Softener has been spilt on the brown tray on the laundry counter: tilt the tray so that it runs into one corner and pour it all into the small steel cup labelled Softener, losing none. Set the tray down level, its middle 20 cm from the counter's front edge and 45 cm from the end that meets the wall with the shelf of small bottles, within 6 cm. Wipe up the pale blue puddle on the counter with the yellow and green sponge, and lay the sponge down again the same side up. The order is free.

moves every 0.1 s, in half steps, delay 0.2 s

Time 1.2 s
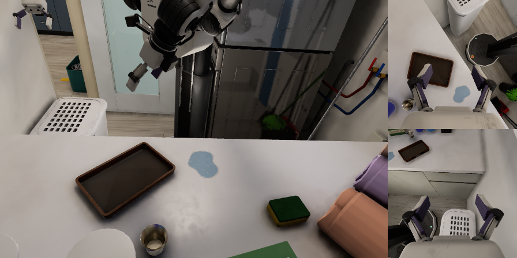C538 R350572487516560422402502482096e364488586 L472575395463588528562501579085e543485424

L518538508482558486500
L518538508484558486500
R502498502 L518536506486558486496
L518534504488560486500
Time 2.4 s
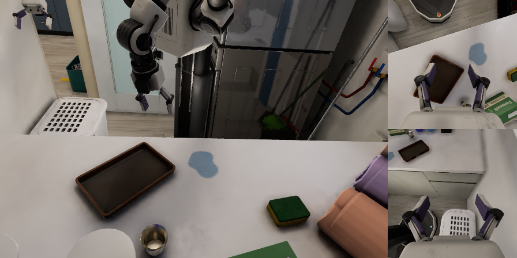C538 R350572486516560422402502482096e364488585 L481596396523596514592483464071e507485425

L510518494502560484500
L508518494502560484500
L506516494504560484496
L504516494506560482500
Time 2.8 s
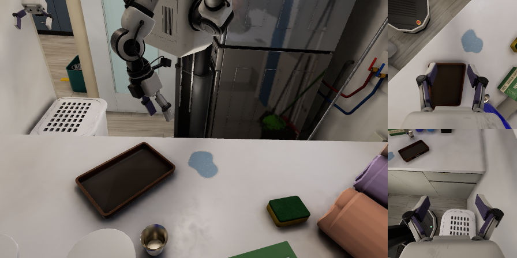C538 R350572486516560422402502482096e364488585 L483600394538593502565475429067e496487427

L502514492506560482500
L500514492506558482500
L498514494508558482497
L494514494510558482500
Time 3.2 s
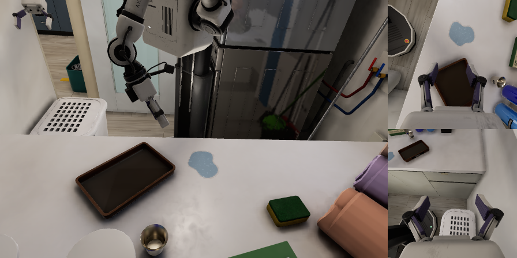C538 R350572486516560422402502482096e364488585 L483604393547587488526473408063e487489430

L492514494510558482500
L492514496510558482500
L490514498510558480496
L486512498512558480500
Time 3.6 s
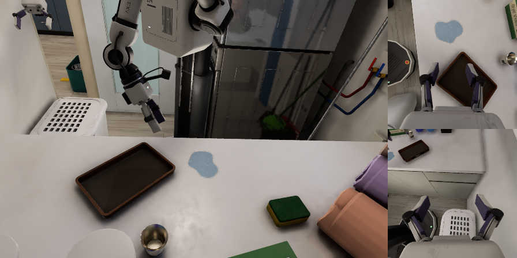C538 R350572487516560422402502482096e364488585 L481607391550582473483479404060e478492433

L484514500512556480500
L486514502512550482500
L488512502510542484500
L492508502508530490500
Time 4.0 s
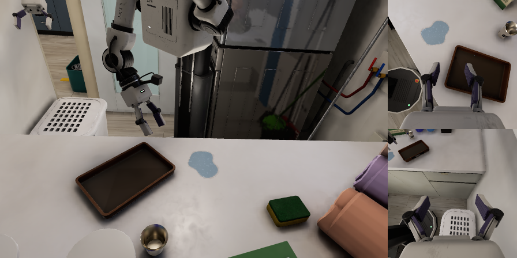C538 R350572487516560422402502482096e364488585 L477610391549578460445493417056e470495437

L496506502506520494500
L500504502504512496500
hold
hold
